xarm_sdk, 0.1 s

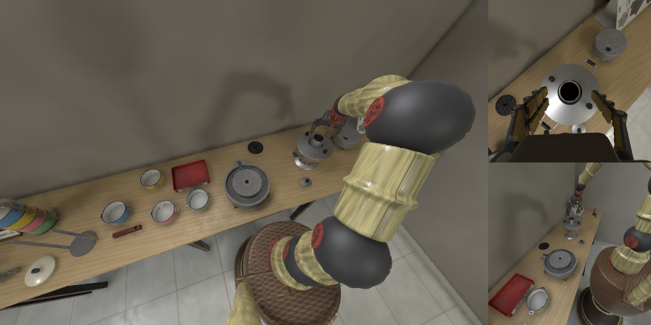R 584 -332 294, 36 -22 -91, -52 -85 0, 94. Head -9 57. Camera 45 178 943, 53 -8 -84, -15 -99 0
arm.set_servo_cartesian([584.3, -331.5, 294.4, -179.8, -24.7, -31.6])
arm.set_gripper_position(604)
head.move(-8.6, 57.4)

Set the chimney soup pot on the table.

arm.set_servo_cartesian([588.7, -333.7, 283.9, -179.8, -24.7, -31.6])
arm.set_gripper_position(514)
